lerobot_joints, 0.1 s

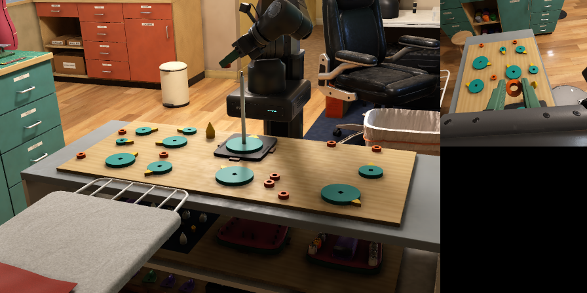R joints -30 36 87 -42 92 -45, 518 35 298, -4 -79 -61, -100 5 0, 26. Torso joints 498. Base. Camera 1922 642 662, -84 -38 -38, -40 92 -5
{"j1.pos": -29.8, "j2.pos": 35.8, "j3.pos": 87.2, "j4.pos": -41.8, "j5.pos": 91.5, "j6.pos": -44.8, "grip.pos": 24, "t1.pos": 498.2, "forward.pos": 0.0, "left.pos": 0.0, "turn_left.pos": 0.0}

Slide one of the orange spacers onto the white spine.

{"j1.pos": -34.6, "j2.pos": 35.7, "j3.pos": 86.8, "j4.pos": -40.2, "j5.pos": 93.5, "j6.pos": -43.3, "grip.pos": 0, "t1.pos": 498.1, "forward.pos": 0.0, "left.pos": 0.0, "turn_left.pos": 0.0}
